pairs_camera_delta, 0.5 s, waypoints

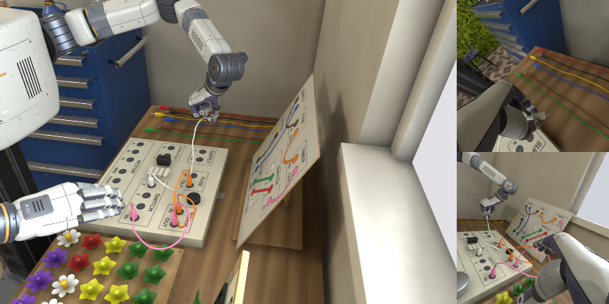R -260 109 639, 21 36 91, 84 -54 2, 96, tips 15 -12 123, 21 106 124, 4 106 125, -13 107 122, -28 104 102. L -53 -103 1047, 16 74 65, 83 26 -50, 0, tips 14 -37 124, 16 -58 125, 7 -44 64, -10 -40 57, -22 -41 52. Base. Camera 661, 2 -80 -60

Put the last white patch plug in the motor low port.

R: position x=+1 y=+0 z=+0 rotation rx=-0.4 ry=+0.1 rz=+0.7 thumb thumb_x=+0 thumb_y=+0 thumb_z=+0 index index_x=+0 index_y=+0 index_z=+0 ring ring_x=+0 ring_y=+0 ring_z=+0 | L: position x=-110 y=+36 z=-86 rotation rx=-27.5 ry=-9.3 rz=+5.4 thumb thumb_x=+5 thumb_y=-30 thumb_z=-15 index index_x=+6 index_y=+30 index_z=-15 middle middle_x=+0 middle_y=-1 middle_z=-1 ring ring_x=+0 ring_y=-2 ring_z=-1 little little_x=+0 little_y=+0 little_z=+0
